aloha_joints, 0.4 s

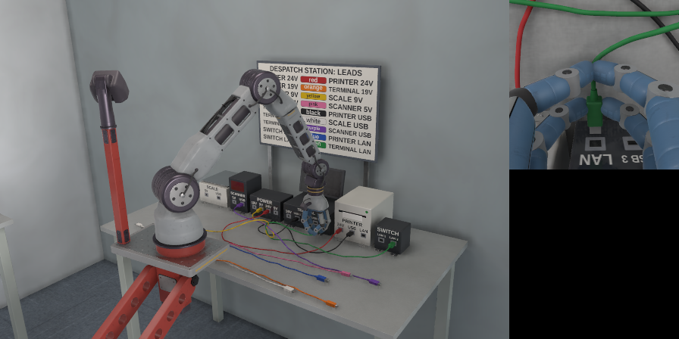R joints 31 42 110 0 28 -115, 719 -267 846, 0 0 -100, 9 100 0, 0, tips 18 -5 145, 18 5 144, -18 12 146, -18 -13 146. Torso joints 441. Base. Camera -838 -1025 1661, 80 52 -31, 54 -84 -4
[0.534, 0.730, 1.921, -0.003, 0.494, -2.011, 0.00, 0.018, -0.005, 0.145, 0.018, 0.005, 0.144, -0.018, 0.012, 0.146, -0.018, -0.013, 0.146, 0.441, 0.000, 0.000, 0.000]

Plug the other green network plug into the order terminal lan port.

[0.527, 0.739, 1.891, -0.003, 0.514, -2.004, 0.00, 0.018, 0.007, 0.138, 0.018, -0.014, 0.134, -0.018, -0.012, 0.134, -0.018, 0.013, 0.134, 0.441, 0.000, 0.000, 0.000]
